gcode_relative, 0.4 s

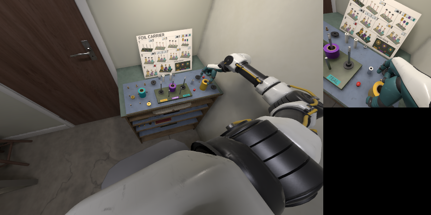R 436 -539 126, 0 28 -96, 100 -3 -1, 44, tips 15 7 124, 15 87 125, 7 44 74, -10 41 66, -21 40 59. Base. Camera 57 -36 672, 47 -22 -86, -42 -91 0

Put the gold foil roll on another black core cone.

G91 G1 X3.9 Y-28.2 Z-17.2 A-1.4 B0.0 C-6.7 S44.3
